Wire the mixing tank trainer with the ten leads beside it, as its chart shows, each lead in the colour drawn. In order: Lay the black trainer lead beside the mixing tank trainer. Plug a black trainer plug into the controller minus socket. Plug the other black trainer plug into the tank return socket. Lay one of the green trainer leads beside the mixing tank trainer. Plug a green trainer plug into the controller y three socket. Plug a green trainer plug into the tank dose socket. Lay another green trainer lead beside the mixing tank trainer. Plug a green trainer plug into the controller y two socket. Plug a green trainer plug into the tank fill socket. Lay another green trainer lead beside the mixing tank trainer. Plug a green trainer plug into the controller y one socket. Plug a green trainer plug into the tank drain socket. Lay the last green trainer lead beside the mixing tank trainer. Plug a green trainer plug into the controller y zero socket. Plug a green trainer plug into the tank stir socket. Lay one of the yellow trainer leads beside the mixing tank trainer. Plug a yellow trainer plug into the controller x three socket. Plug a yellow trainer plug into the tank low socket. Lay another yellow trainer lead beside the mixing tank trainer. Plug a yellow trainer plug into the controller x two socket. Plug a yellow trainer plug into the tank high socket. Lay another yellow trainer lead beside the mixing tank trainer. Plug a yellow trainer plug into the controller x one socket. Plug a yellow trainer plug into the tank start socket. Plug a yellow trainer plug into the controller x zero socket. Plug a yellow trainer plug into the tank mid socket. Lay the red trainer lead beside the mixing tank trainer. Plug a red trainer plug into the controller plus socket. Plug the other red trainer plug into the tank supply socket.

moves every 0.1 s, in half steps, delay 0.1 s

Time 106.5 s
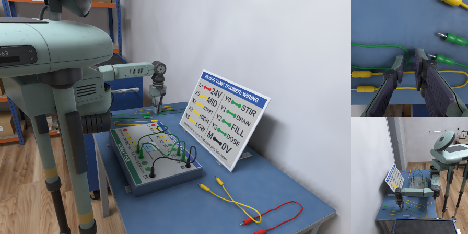C525 R483633553500600500409500458017e405575508

R500514500
R500504500498500501483
hold
hold
hold
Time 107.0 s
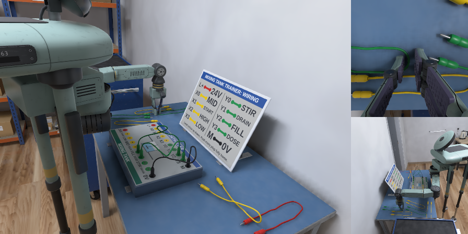C525 R483635554500600500409500458017e405577508

hold
hold
hold
hold
R500502500500500500500
hold
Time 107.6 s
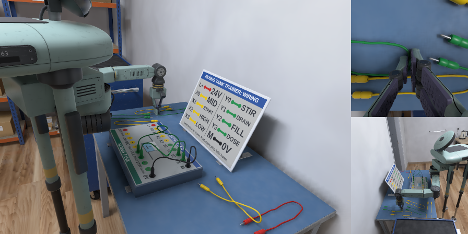C525 R483635554500600500409500458004e405577508

hold
hold
hold
hold
R500500500
R502494499
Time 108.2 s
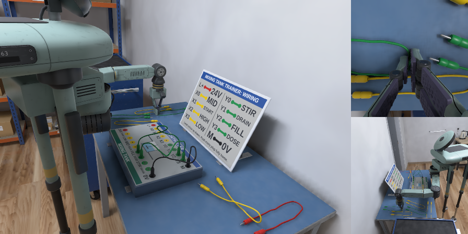C525 R483635554500600500409500458003e405577508

R505482502
R509462505
R514444507500498500500
R521430508500490500500
R530420513500480500500
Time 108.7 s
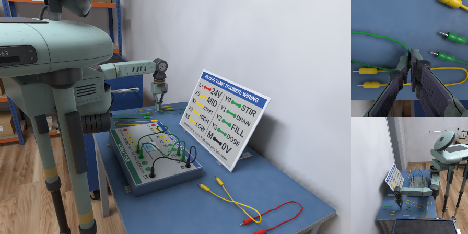C525 R485626555500600499410500457003e407574508

R543408518502470499500
R554402522503462497500
R568402525504458489500
R577408532505458482500
R586418536507460477500
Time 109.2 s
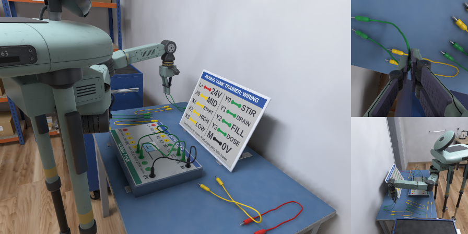C525 R499602560505600501428505431003e421562509

R589422538509460472500
R582418532509460466500
R571410528509460461500
R557414514509466461500
R547416503508474464500
